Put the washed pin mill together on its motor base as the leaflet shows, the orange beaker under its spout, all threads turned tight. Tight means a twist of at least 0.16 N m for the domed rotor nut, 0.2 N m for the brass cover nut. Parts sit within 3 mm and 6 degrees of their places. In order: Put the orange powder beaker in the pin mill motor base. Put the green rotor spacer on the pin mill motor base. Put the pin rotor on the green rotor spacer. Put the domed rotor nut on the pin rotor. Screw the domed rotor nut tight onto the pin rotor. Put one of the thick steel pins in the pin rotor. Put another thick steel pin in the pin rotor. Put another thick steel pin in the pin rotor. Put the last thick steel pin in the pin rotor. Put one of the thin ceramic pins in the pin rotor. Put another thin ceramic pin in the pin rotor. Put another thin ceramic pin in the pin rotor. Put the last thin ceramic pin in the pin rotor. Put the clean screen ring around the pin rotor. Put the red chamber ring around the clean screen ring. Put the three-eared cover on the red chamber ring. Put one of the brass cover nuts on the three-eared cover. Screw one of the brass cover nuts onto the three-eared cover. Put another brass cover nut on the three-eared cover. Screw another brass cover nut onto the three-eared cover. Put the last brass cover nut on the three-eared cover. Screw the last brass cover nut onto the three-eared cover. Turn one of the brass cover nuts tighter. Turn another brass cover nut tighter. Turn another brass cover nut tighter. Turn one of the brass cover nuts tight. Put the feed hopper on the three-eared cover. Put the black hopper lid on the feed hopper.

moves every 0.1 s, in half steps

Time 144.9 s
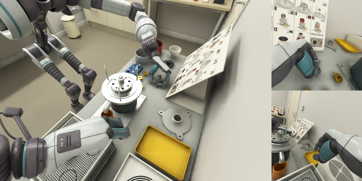C550 R481590283536587533589458516015t521540653i530576654m506575654e333544290 L529633368474570434410507542001t525459633i527430634m509446588e498594529

L500486500t500497499i500503499m500500496
L500484500m500500496
L500484500t500495499i500505499m500500496
L500484500m500500496
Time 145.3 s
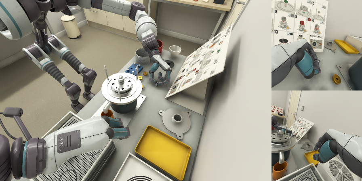C550 R481590283536587533589458516015t521540653i530576654m506575654e333544290 L529630368474570434410507542001t525459633i527430635m509446583e499593529

L500486500
L500486500t500494498i501505498m500499498
L500488500
hold
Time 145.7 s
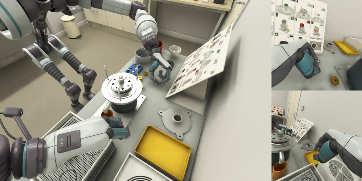C550 R481590283536587533589458516015t521540653i530576654m506575654e333544290 L529627368474570434410507542001t524459634i527430636m509445579e499592529

hold
hold
L492490508504502498500
L483480516509504496500
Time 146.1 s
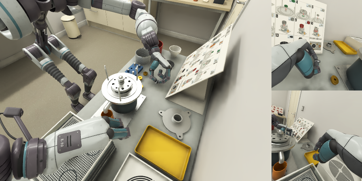C550 R482590283536587533589458516015t521540653i530576654m506575654e333544290 L528626369474571434410507543001t524458634i527430636m509445579e499591530

L477472518518508490500t501494497i501506497
L477470516524512485500t501495498e515444500
L479468513527514482500t501494497e518438490
L481470512529516481500t501492497i501507496
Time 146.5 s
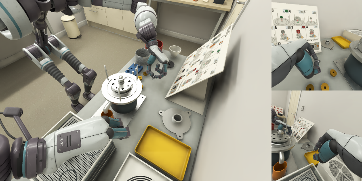C550 R481590283536587533589458516015t521540653i530576654m506575654e333544290 L524620373478582448414509550001t524458634i527430636m509445579e502581530

L481472510531516480500t501491496i502508495
L481470510530516479500t501490496i502510495
L481472510530514479500t501489495i502511494
L481472510527514478500
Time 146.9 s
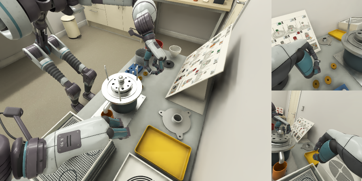C550 R482590283536587533589458516015t521540653i530576654m506575654e333544290 L520615377488595471422509562001t525458634i527430636m509445579e504571526

L479472511527516478500e510450476
L479474511527516476500t501490495i502509494m500499500e509450475
L478472509526514474500t501489495i502510494e508454473
L477476512526514474500t501490496e506460473
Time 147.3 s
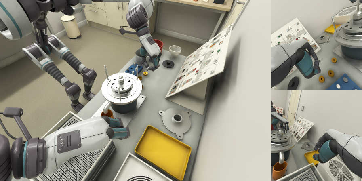C550 R481590283536587533589458516015t521540653i530576654m506575654e333544290 L516610380502599487430510571001t525458634i527430636m509444579e506562521

L477476512524516475500t501489495e504460474
L477476512524516475500i502511494e504462479
L476478515523514473500t502490495i502509495e503462477
L476478515522514471500t502491496
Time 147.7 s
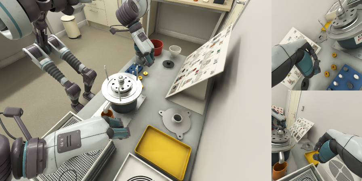C550 R482590283536587533589458516015t521540653i530576654m506575654e333544290 L512605383521598503441510580001t525458634i527430636m509444579e507554517

L474482515522514471500t501492496i501507496
L472482516521514472500t501491496i501508495
L473484518520514470500i502509495
L473486518518516471500t501489495i502510494
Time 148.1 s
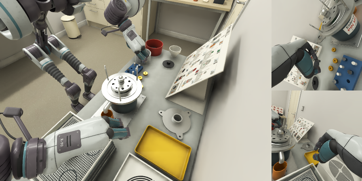C550 R481590283536587533589458516015t521540653i530576654m506575654e333544290 L508601387542590514451509587001t525458634i527430636m509444579e507548513

L471488519518516471500i502511494e498466486
L469492520517514469500
L470494521517514469500
L471500523515514470500
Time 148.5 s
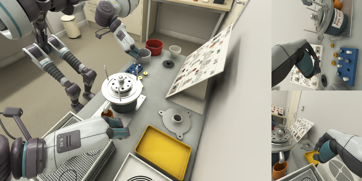C550 R481590283536587533589458516015t521540653i530576654m506575654e333544290 L502599392563576518464508593001t525458634i527430636m509444579e507543510

L471500523515514468500
L469504524514514466500
L469510524512514467500e501490482
Re500502500 L470514526511514469500e501494487
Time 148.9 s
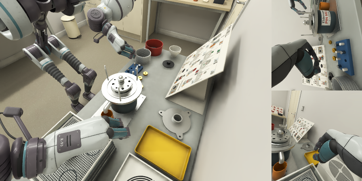C550 R481590283536587533589458516015t521540653i530576654m506575654e333544290 L496599398583554516477506597001t525458634i527430636m509444579e507541507

L470518528510510476500e501500487
L472518527506508482500e500504489
L480528519504504490500t501490496i502509495e501516487
L492524508t501491496i502508495e502514490
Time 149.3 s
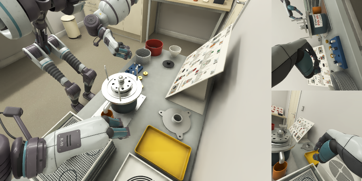C550 R481589284536587533589458516015t521540653i530576654m506575654e333544290 L492603402589543514483505598001t525458634i527430636m509444579e507542505

L500516500i502509495
L500508500t501494497i501506496m500500499
Lt500495497i500505497
hold
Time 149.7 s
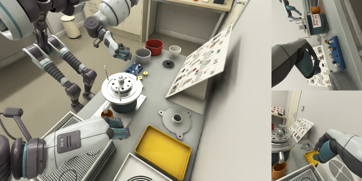C550 R481590283536587533589458516015t521540653i530576654m506575654e333544290 L492604402589544514482504598001t525459633i527430636m509444578e507543504

L500502500
L500514500t501495498
L500526500
L500534500
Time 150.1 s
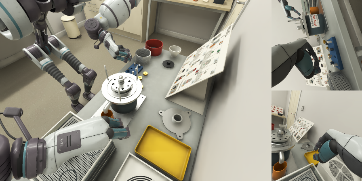C550 R481590283536587533589458516015t521540653i530576654m506575654e333544290 L492608402589544514482504598001t525459633i527430636m509444578e507545504

L500536500e501522491
L498538501e500522489
L498538501e501522491
L498542501e503522492
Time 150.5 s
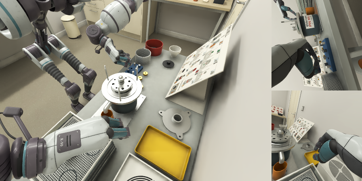C550 R481590283536587533589458516015t521540653i530576654m506575654e333544290 L492616402589544514482504598001t525459633i527430636m509444578e508550502

L500538500e501522491
L500534500e502520495
L500526500e500518496
L499516503e498512496
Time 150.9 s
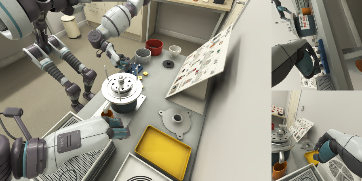C550 R481590283536587533589458516015t521540653i530576654m506575654e333544290 L492623402589544514482504598001t525459633i527430636m509444578e508554500

hold
L500500500
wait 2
L502504499
L502508499
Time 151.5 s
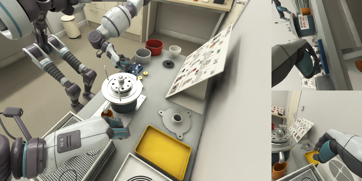C550 R481590283536587533589458516015t521540653i530576654m506575654e333544290 L492623402589544514482504598001t525459633i527430636m509444578e508555500

hold
hold
hold
hold
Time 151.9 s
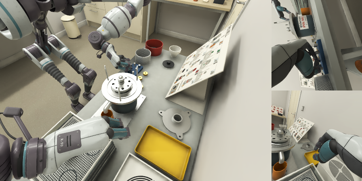C550 R481590283536587533589458516015t521540653i530576654m506575654e333544290 L492624402589544514482504598001t525459633i527430636m509444578e508555500

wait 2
L502502499
hold
L500502500
L498502501
L500504500
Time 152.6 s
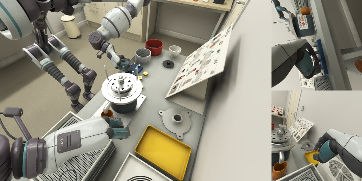C550 R482590283536587533589458516015t521540653i530576654m506575654e333544290 L492624402589544514482504598001t525459633i527430636m509444578e508556500

hold
L500504500t500494498i501506497m500500501
Lt500493497i501508496
L500500500t501491496i502509495
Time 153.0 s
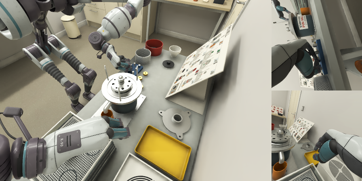C550 R481590283536587533589458516015t521540653i530576654m506575654e333544290 L492625402589544514482505598001t525459633i527430636m509444579e508556500

Lt501490496i502510495
hold
hold
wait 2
L498498501
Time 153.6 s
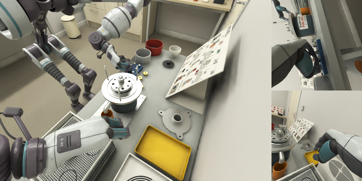C550 R481590283536587533589458516015t521540653i530576654m506575654e333544290 L492624402589544514482504598001t525458634i527430636m509444579e508556500

L498494501t501489495i502511494
L496494502
L496496502t501491496i502510495
L496500502t500494497i501507496m500500499
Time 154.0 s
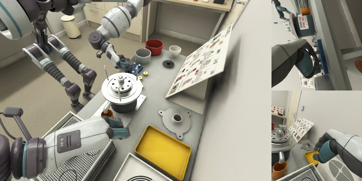C550 R481590283536587533589458516015t521540653i530576654m506575654e333544290 L491624402589544514482504598001t525458634i527430636m509444579e508556500

Lt500495498i501505497
hold
hold
hold
L502500499
